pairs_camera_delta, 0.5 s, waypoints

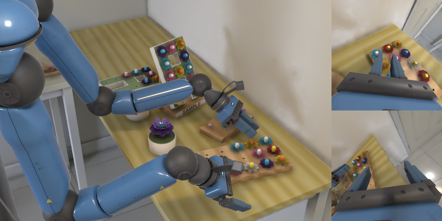R 193 199 1124, 71 36 61, 5 83 -56, 94. L 278 63 1404, 76 64 6, -37 52 -77, 25. Base. Camera 922, -2 -83 -55

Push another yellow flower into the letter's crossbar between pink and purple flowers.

R: position x=+0 y=+0 z=+0 | L: position x=+2 y=+26 z=+19 | base forward=+0 left=+0 turn_left=+0.0
